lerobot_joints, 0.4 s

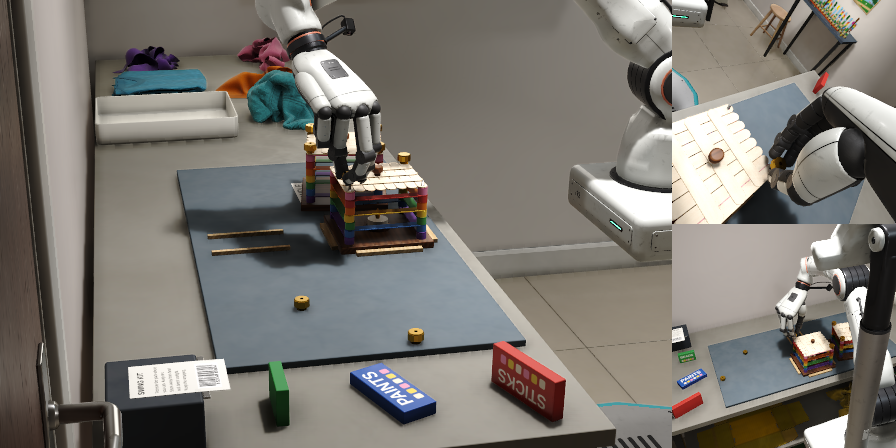R joints 7 38 74 -5 111 -165, 622 34 151, 0 0 -100, -44 90 1, 11, tips 21 49 176, 34 81 178, 9 81 177, -14 60 79, -31 60 72. Torso joints 482. Base. Camera 981 1706 711, -18 -92 -36, -98 20 0
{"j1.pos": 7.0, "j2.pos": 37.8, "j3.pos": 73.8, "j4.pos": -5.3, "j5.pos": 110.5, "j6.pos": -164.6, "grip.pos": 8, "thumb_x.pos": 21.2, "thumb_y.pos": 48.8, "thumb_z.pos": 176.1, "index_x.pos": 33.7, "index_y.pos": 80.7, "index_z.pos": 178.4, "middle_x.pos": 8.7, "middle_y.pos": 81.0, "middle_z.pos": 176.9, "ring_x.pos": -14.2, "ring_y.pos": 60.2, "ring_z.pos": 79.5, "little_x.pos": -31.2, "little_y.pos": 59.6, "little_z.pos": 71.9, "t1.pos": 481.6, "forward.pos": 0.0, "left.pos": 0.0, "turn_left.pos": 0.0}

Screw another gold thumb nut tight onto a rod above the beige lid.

{"j1.pos": 7.0, "j2.pos": 38.0, "j3.pos": 74.6, "j4.pos": -4.8, "j5.pos": 109.1, "j6.pos": -164.3, "grip.pos": 0, "thumb_x.pos": 23.2, "thumb_y.pos": 66.0, "thumb_z.pos": 170.9, "index_x.pos": 32.1, "index_y.pos": 70.6, "index_z.pos": 174.9, "middle_x.pos": 8.1, "middle_y.pos": 74.1, "middle_z.pos": 174.2, "ring_x.pos": -14.4, "ring_y.pos": 60.5, "ring_z.pos": 79.3, "little_x.pos": -30.3, "little_y.pos": 59.1, "little_z.pos": 72.5, "t1.pos": 481.6, "forward.pos": 0.0, "left.pos": -0.1, "turn_left.pos": 0.0}
